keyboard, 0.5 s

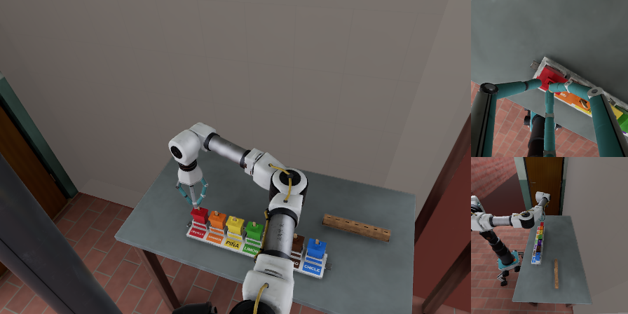R -231 988 771, -3 100 -1, 93 3 -37, 9, tips 0 -22 200, 5 3 199, -5 3 199. Base. Camera 1131, -6 70 71, 100 8 0

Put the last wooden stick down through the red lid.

> f10
